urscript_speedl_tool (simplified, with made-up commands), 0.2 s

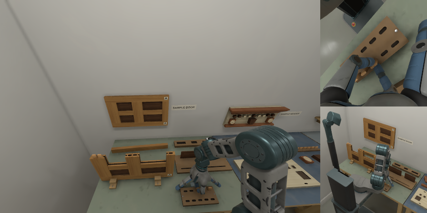R 222 735 287, 1 98 -21, -6 21 98, 3, tips 0 -9 157, 123 0 139, 0 13 157, -123 0 139. Base. Camera 780, 0 52 86, 100 0 0

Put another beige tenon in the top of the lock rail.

speedl(in_tool([0.000, 0.000, 0.000, 0.00, 0.00, 0.00]), a=5)
rq_move(255)
set_thumb([0.000, 0.079, -0.086])
set_index([-0.025, 0.000, 0.019])
set_middle([0.000, -0.101, -0.152])
set_ring([0.025, 0.000, 0.020])
set_base([0.000, 0.000, 0.00])
